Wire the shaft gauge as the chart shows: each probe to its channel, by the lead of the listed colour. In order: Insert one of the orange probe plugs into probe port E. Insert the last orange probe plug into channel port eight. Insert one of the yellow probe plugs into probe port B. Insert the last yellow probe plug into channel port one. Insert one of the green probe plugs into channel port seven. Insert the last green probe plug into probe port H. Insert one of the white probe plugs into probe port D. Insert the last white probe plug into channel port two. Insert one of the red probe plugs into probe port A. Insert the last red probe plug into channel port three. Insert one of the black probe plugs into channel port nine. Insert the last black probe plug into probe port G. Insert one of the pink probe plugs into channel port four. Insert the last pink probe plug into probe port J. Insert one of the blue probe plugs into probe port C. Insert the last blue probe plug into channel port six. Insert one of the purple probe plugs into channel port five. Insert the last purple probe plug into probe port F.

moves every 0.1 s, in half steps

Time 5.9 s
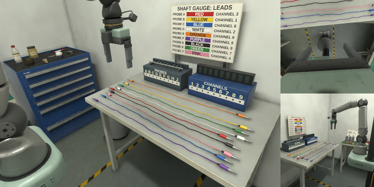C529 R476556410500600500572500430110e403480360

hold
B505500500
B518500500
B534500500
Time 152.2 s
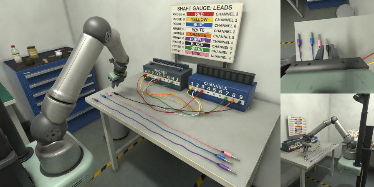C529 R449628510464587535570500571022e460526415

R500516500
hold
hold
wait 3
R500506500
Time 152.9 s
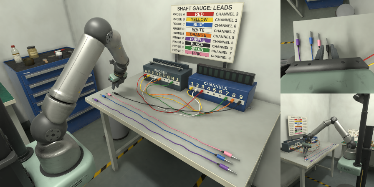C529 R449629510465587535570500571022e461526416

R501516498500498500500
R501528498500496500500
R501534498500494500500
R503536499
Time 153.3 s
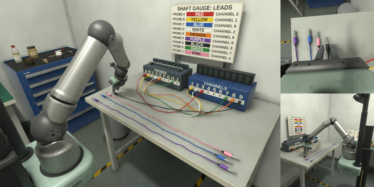C529 R449634510463587534568500573022e464529417

R503534499500498500500
R500526500500498500500
R498516499
R500506500
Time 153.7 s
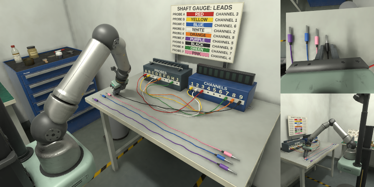C529 R449640510463587533567500574022e466533419

hold
R500500500500500500478
hold
hold
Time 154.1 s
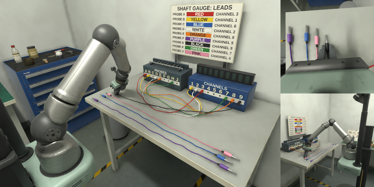C529 R449640509463587534567500574012e466533419

hold
R500498500
R500490500
R500478500500502500500
R502456501500506500500
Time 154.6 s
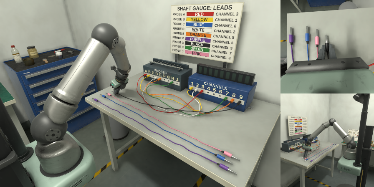C529 R449638509463587534567500574012e465531418

R503440499500512500500
R511438497500522500500
R519446495500532500500
R529458493500536500500
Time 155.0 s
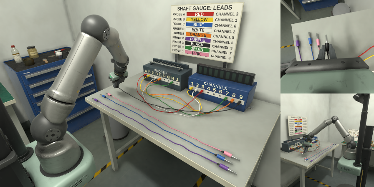C529 R452625509469587539579500562012e458523412

R537466491500536500500
R545480489499536502500
R550488489500536500500
R550496489500536500500
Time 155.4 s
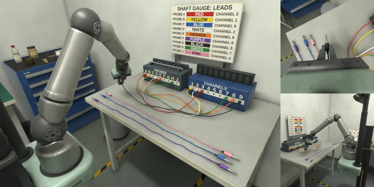C529 R461620507481587546593500538012e453518408

R550500489500536500500
R551504487500536500500
R551504487500536500500
R551502487501536498500
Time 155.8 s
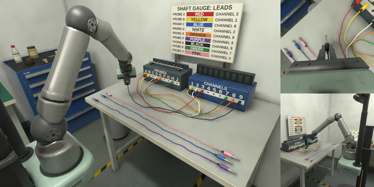C529 R472621504494587550599501511012e450516407

R551502487499536497500
R550504489498536499500
R550504489500536500500
R551502487500538500500
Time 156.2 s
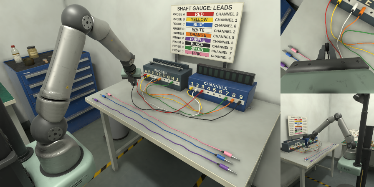C529 R482621502507587549599500487012e446515409

R551502487500538500500
R550502489500536500500
R551504487500536500500
R551504487499536497500
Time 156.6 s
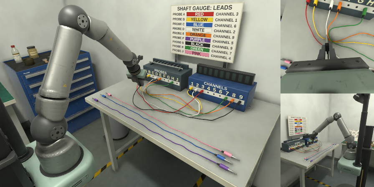C529 R495622499521587545590501456012e442515413

R551504487499536497500
R551502487500534500500
R553502488500530500500
R552504490500522500500
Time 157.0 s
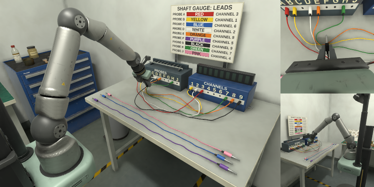C529 R506622496533587538576500435012e438518420

R548506492500512500500
R536504497500506500500
R520504505
hold
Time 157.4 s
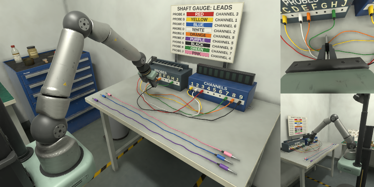C529 R514623496535587536572500430012e441520422

hold
hold
hold
hold
R508500507
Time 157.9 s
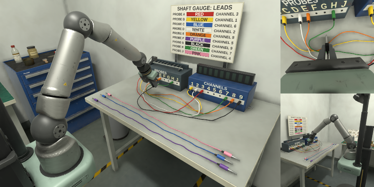C529 R514623496535587536572500430012e441520422

R516500516
R527502529
R537500539
R543502545
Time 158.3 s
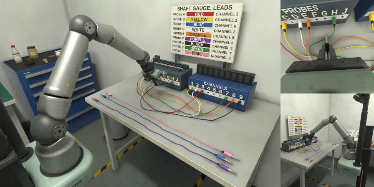C529 R520624501535587536572500430012e445525426

R542504544501500498500e521538537
R533512535
R525520525
R518520517
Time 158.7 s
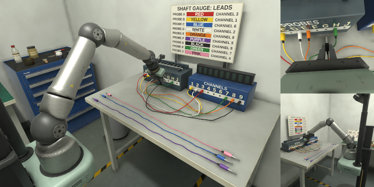C529 R528626509535587536572500430012e450533433

R514516515
R514508515
R516504516
R517500519
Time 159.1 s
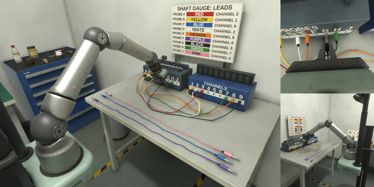C529 R531629513535586536572500430012e452537436

R517500519
R517500519
R516500516
R515500518
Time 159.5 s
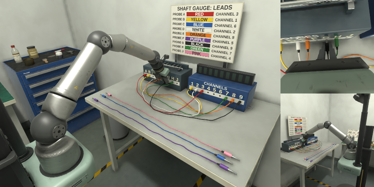C529 R534629516535587535571500430012e455541438

R514500515
R517500519
R516500516
R513500514
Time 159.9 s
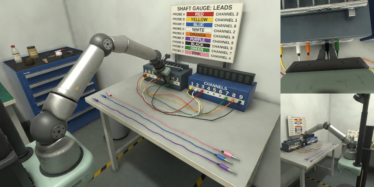C529 R536628518535587535571500430012e456544439

hold
R508502509
R504502505
R500502500
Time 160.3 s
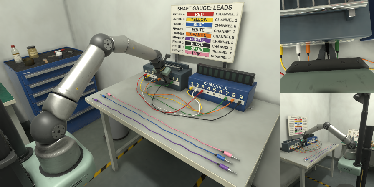C529 R536628518535587535571500430012e456544439

R497500498
R497500498
hold
hold
R497500498500500500510
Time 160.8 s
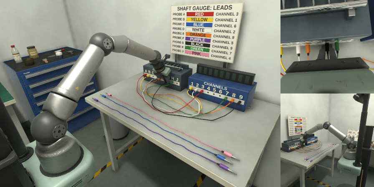C529 R536629518535586536571500430012e456543439

hold
hold
hold
R499496497
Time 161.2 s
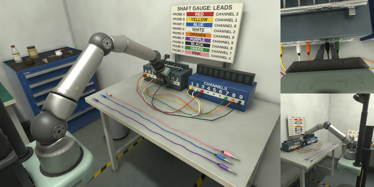C529 R536629518536586536571500430022e455542439

R497488494
R491472488
R485454482
R488444464500506500500
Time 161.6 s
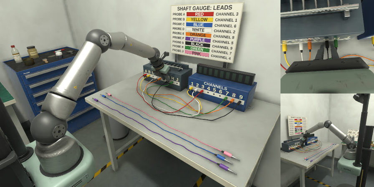C529 R534622515536586536571500430022e453537436

R500450436500512500500
R511468415499518502500
R525488402499526502500
R530500398500532500500
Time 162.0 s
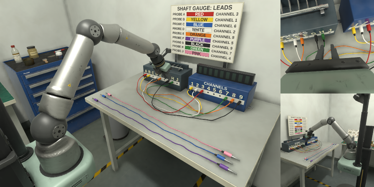C529 R536615498540586531561500421022e449528428

R531502396500534500500
R533502397500536500500
R533504397499536502500
R530502398499536502500
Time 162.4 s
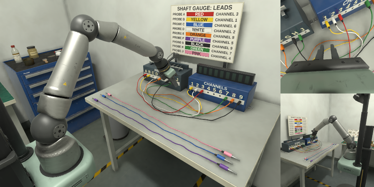C529 R543616475546586520538501407022e446523424

R531502396498536499500
R530502398498536499500
R531502396500536500500
R533502397500536500500
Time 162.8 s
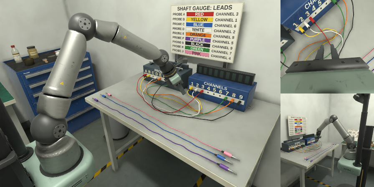C529 R550616452550586506511501401022e446522422

R533502397499536502500
R530504398499536502500e511512509
R531504396498536499500e515514511
R530502398498536499500
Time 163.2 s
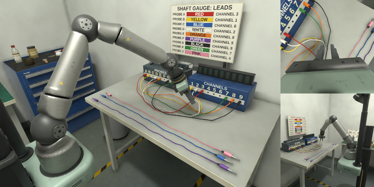C529 R556617432549587494487501401022e448524423

R531502396500536500500
R532502399500536500500
R532502399500536500500
R531502396500536500500
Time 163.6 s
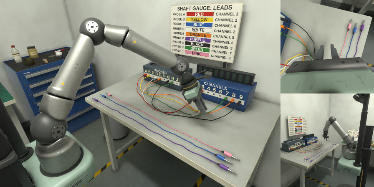C529 R564617406545587479457501410022e456527422

R530502398500536500500
R531502400498532499500
R531502400497530501500
R528510406500524500500
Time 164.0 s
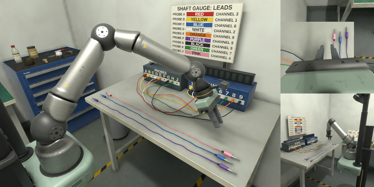C529 R570618387539587469438500422022e466533420

R524526421500516500500
R518538444500510500500
R509546471
R502540488
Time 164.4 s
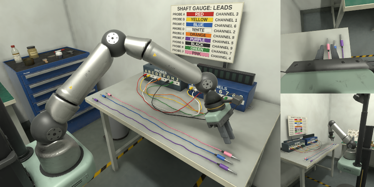C529 R575625371535587465429500429022e475538416

R499526497
R500514500
R500506500
hold
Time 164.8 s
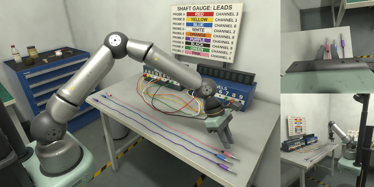C529 R575629370535587465429500429022e476540416

hold
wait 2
R500506500
R500516500
R500528500
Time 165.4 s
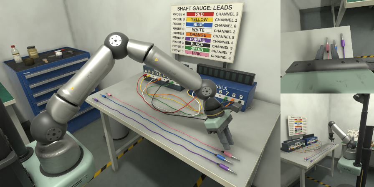C529 R575631370535587465429500429022e476540416

R500534500
R500536500
R500534500
R500524500
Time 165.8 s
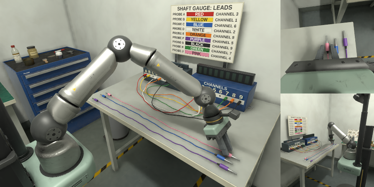C529 R575638370535587465429500429022e479544417

R500514500
R500508500
hold
hold
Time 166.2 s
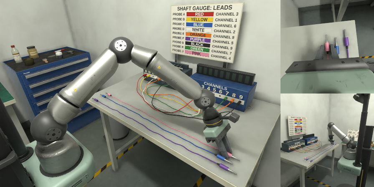C529 R575640370535587465429500429022e480545417

R500500500500500500478
hold
hold
hold
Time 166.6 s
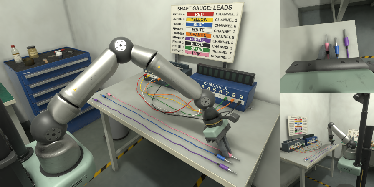C529 R575640370535587465429500429012e480545417

R500494500
R500484500
R500468500500498500500
R501448503500494500500
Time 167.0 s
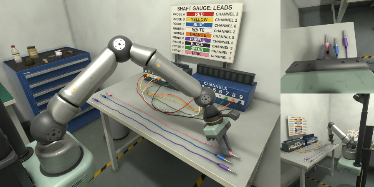C529 R575638370535587465429500429012e478543416

R500434509500484500500
R495432520500472500500
R493446533500466500500
R493462544500464500500
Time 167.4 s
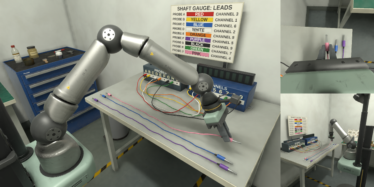C529 R574623375542587472444500417012e471532411

R493478553500464500500
R493488558500464500500
R490498559500464500500
R490502559500464500500
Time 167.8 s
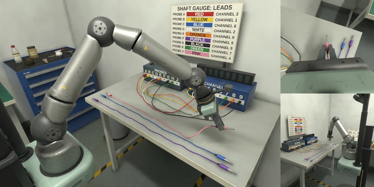C529 R572620387548586484469500405012e466525406

R492502560502464501500
R492502560502464501500
R490504559500464500500
R489504560500464500500
